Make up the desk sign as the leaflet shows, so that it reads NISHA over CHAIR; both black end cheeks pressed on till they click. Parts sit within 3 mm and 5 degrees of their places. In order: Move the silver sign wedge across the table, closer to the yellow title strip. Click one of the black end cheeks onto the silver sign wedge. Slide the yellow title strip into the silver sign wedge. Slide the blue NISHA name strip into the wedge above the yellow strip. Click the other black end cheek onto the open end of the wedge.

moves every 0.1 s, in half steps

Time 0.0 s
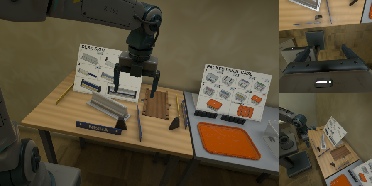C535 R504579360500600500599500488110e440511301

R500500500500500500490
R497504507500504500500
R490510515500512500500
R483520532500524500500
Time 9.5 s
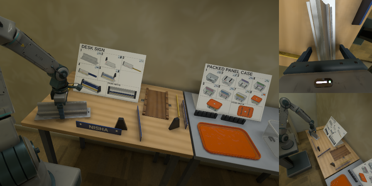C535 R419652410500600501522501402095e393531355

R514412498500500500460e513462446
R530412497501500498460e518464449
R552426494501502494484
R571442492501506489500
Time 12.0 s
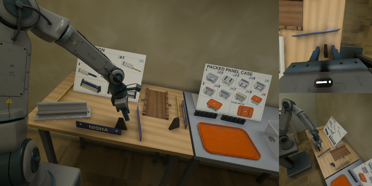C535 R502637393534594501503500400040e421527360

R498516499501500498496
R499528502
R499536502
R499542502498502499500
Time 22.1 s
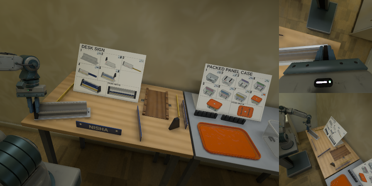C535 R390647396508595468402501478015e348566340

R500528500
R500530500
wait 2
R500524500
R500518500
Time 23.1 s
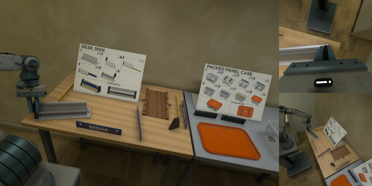C535 R390647396508595468402500478015e348566340

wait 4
R503496499
hold
hold
R500496500500500500521
hold
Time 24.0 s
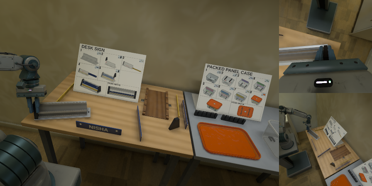C535 R390647396508595468402501478030e348565339

R500498500
hold
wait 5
R502502501
hold
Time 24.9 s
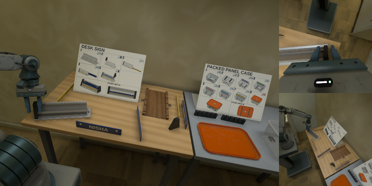C535 R390647396508595468402501478036e348565340

hold
hold
R500492500
R498482504
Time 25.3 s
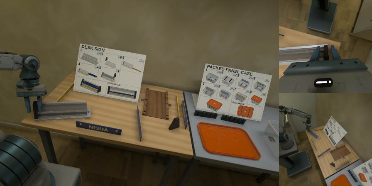C535 R391646397508595468402501478036e348565340

R498464508502498501500
R497450512502492501524e507480490
R495444515504480500500
R495444520506466501500
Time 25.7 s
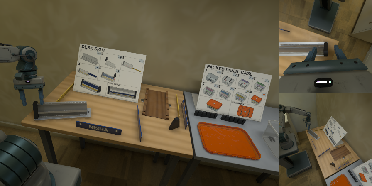C535 R390636399510595472405501469060e350561337

R495450529510452503500
R499458539512444503500
R503470546513440504500
R508476553513440504500e517474497
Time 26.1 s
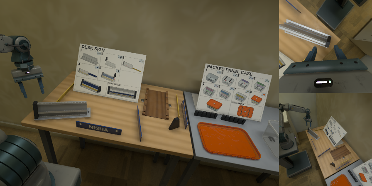C535 R390628407517597485424503434060e353554334

R513484555513440506500e521474508
R514488558512440508500e526472515
R516492559511438510500e534466521
R518494560510438511500e541464526
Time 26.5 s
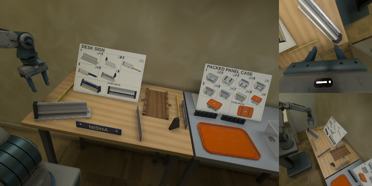C535 R393626419515599500459506409060e358548337

R519496558509438513500e547464531
R517498557509440513500
R518500555506440514500
R518500555505438513500
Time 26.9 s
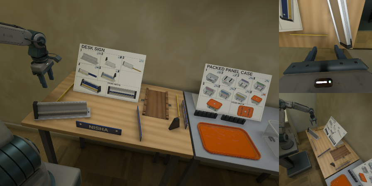C535 R397626431503600509500509400060e368541344

R521500554504438515500
R520502552502438514500
R521502550500438513500
R521504550499438515500e554510564
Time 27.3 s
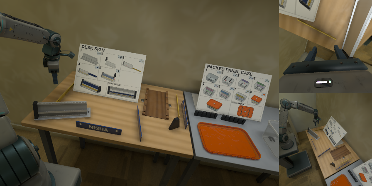C535 R401626442490599508542511410060e381539356

R521504548498440514500
R522504546496442513500
R522502546494440513500
R525504545494440513500
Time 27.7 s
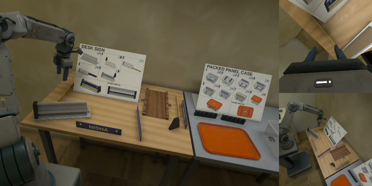C535 R405627451480598497575514435060e392544370

R526504543492440512500
R526504543490440511500
R525504541491442509500
R524506538492448507500
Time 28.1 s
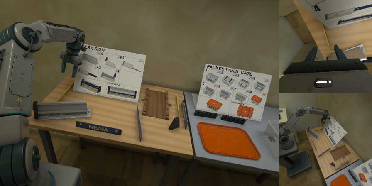C535 R411628460478596482594516470060e404555384

R518504527493462505500
R512502517494476504500
hold
R501500503500496500500
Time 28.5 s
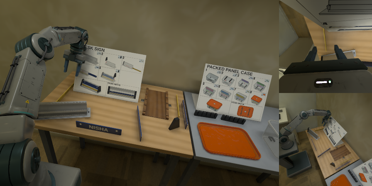C535 R413628463479595475597517484060e411565391

hold
hold
R498508495
R495516487500500500463e480492490
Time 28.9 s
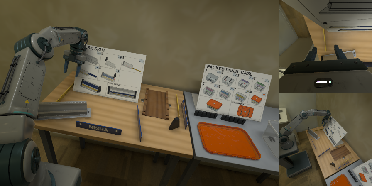C535 R413629462479595475597517485060e410564391

R489530477e471488486
R485542471e467484482
R483556461e466480479
R481562456e464482478
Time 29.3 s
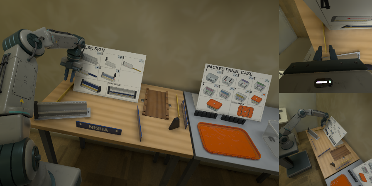C535 R410639456479595475597517485023e404561388

R480566453e466486479
R481564456e468492484
R483560461
R485554466
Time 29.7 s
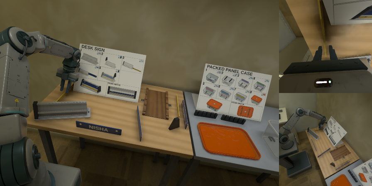C535 R406652447479595475597517485023e398560385

R489542477
R493530488
R495520496
R498512499
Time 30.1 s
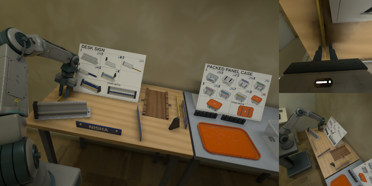C535 R404658445479595475597517485023e396561384

hold
R500500500
R500500500500500500477
hold
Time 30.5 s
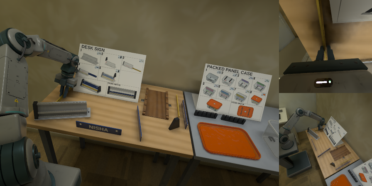C535 R404658445479595475597517485003e396561384

hold
hold
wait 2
R501492498
R501482498
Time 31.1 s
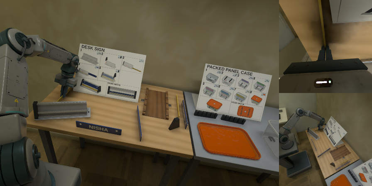C535 R404658445479595475597517485003e396561384

R496466494
R491454487
R482442473e486458464
R474436461e482448454
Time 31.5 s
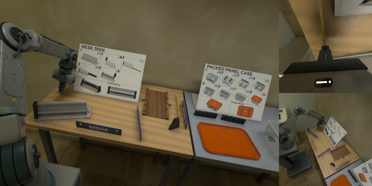C535 R402649442479595475597517485003e395555380

R479432448e485438444
R490432438e492432438
R514436434498502499500e503434437
R535442432499508497500e512438442
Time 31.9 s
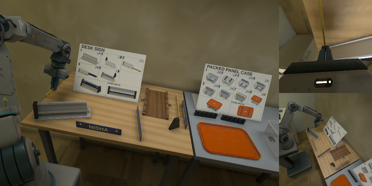C535 R400636430479595476597517485003e393541368

R558452439497518492500
R575462445496526489500
R588476456494532486500
R594484461493538483500
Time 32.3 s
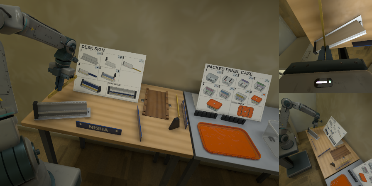C535 R414628418481596477594511468003e397532359

R596492471493540483500e510496498
R597500478491540482500
R600508486490540484500
R603514489488542483500
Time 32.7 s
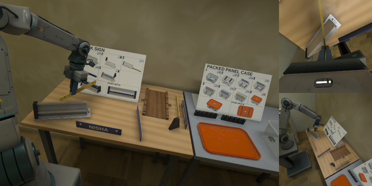C535 R434627413486596476582498442003e400532361

R603520494487542485500
R599526501487542485500e523546562
R596536508486542487500e528556571
R590542512485542489500e535564575
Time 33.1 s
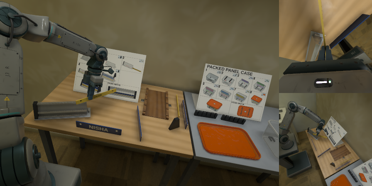C535 R454632413487595471559484421003e405541373

R579552516485540490500e541570573
R567560517486538491500e543576567
R550568515486536491500
R536566513487534494500
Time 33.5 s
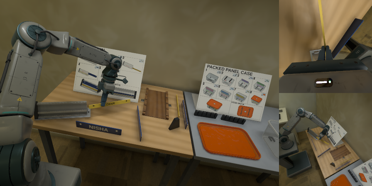C535 R468642416484593465538473411003e414556387

R518552509491526496500
R509534504495516497500
R502516501
R500506500
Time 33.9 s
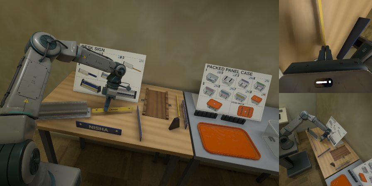C535 R471652417481591462522466408003e418563392

R500500500500500500500
hold
hold
R496502498
R491506496500502500500
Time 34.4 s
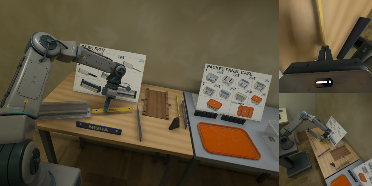C535 R471653417481591462522466408003e417563392

R483508494
R481508493498502499500
R483506494
R487504494
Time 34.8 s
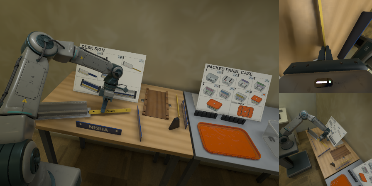C535 R467654416481590462520465408003e415563391

R488502497
R488500497
R486500498
R484498497
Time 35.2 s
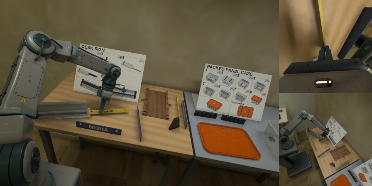C535 R465654415481590462521466408003e413562390

R478498494
R470500492e475494492
R464500492e469494490
R464500492
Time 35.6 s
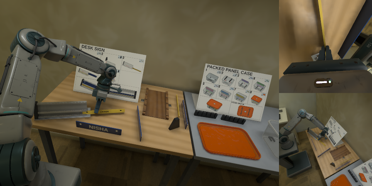C535 R459654414481590462520466408003e408561389

R469500494
R478500496
R488500497
hold
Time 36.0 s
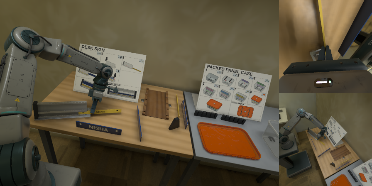C535 R455654413481590462521466408003e405560387

hold
hold
R500500500500500500519
hold
hold
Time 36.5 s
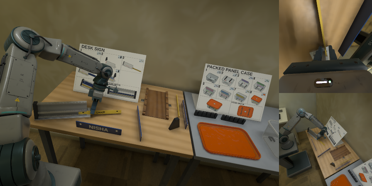C535 R455654413481590462520466408022e405559387

hold
R506500501
R516500503
R536500508501502503500
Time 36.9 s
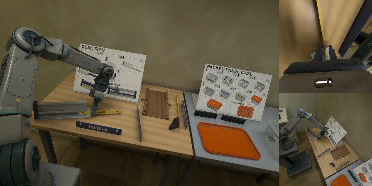C535 R457654413481590462520466408022e406560387

R560500513500502504500
R583502517499502506500e570530529
R597502520499502506500e585538532
R602502522499502506500e595542528
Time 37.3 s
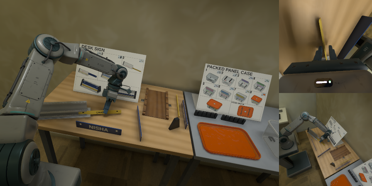C535 R474655417476589462520466408022e419565393

R604502523499502506500e601542522
R597504520499502506500e597544515
R587504517499502506500e591540508
R571502514500502504500e576534503
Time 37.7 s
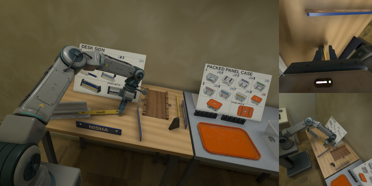C535 R493655421472587461521466408022e439574396

R550500511e550526502
R528500507501500503500e529516499
hold
R503500499500500500500
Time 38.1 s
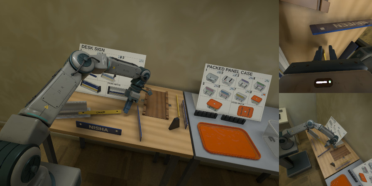C535 R498655422470587461521466408022e447578396

hold
R499500502500500500478
hold
hold
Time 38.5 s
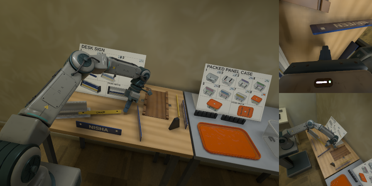C535 R498655422470587461521466408000e447578396

hold
R496500498
R495500497
R487500496
R476500495
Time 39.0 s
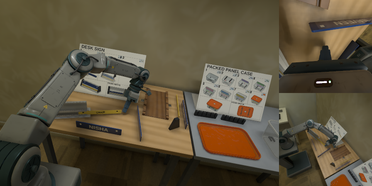C535 R496655421470587461521466408000e446577396

R461498493
R450498489
R436498485
R425500484
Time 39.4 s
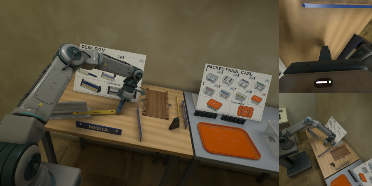C535 R487655419471587461521466408000e438572396

R417502483e430472493
R415502484e429476490
R417504484
R417504484
